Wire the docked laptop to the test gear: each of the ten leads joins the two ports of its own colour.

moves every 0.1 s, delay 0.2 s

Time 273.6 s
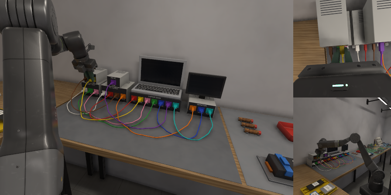C524 R429570459511590541596500473014e437499345

R500498498
R500498497
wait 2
R500498497500500500510
R500498497500500500509
hold
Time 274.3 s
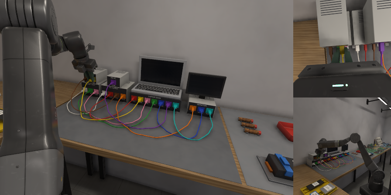C524 R429570459511590542596500473014e437499345

hold
R499495496
R498487492
R497477484500500500537
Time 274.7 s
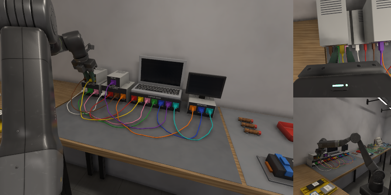C524 R429570458511590542596500473023e437498344

R497469474
R501467466
R508469460
R518474458
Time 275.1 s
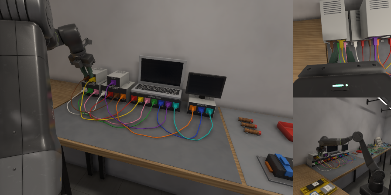C524 R428559450511590542596500473046e439492334

R525478459
R528482461
R528484463
R524486470
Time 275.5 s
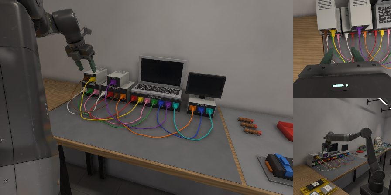C524 R435550435511590542596500473060e445485320

R516490479
R509494487
hold
hold
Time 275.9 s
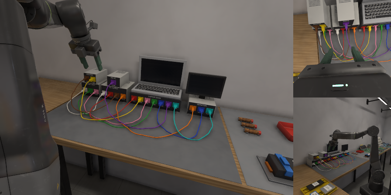C524 R446544421511590542596500474060e451481306

hold
hold
hold
R501500500
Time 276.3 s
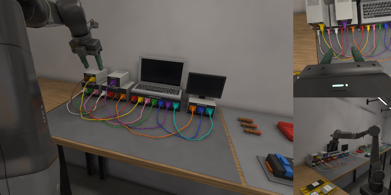C524 R446544421511590542596500473060e451481305

hold
hold
R501499499
hold
hold
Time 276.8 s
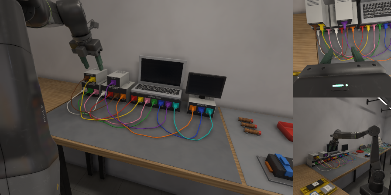C524 R447544421511590542596500473060e451481306

hold
hold
hold
hold
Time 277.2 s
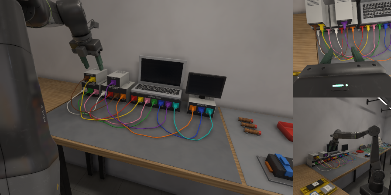C524 R447544421511590542596500473060e451481306

hold
hold
hold
hold
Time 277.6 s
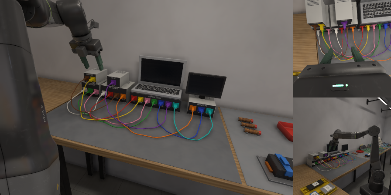C524 R447544421511590542596500473060e451481306

done
